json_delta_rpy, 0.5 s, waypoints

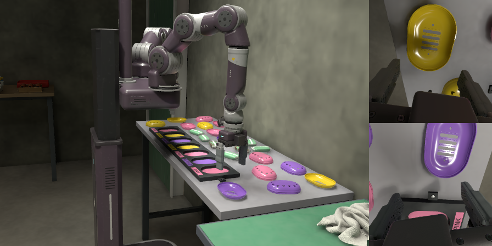R 241 -423 83, 0 0 -100, -97 -26 0, 94. L 319 568 72, 0 0 -100, -23 -97 0, 94. Base. Camera -321 -1520 520, 32 92 -23, 95 -32 3

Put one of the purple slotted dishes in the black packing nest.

{"right": {"position": {"x": -22.8, "y": -42.3, "z": -6.7}, "rotation": {"roll": -0.3, "pitch": -0.2, "yaw": -18.9}}, "left": {"position": {"x": 0.5, "y": 0.1, "z": -0.8}, "rotation": {"roll": 0.2, "pitch": 0.0, "yaw": 0.0}}, "base": {"forward": 0.1, "left": 0.0, "turn_left": 0.0}}
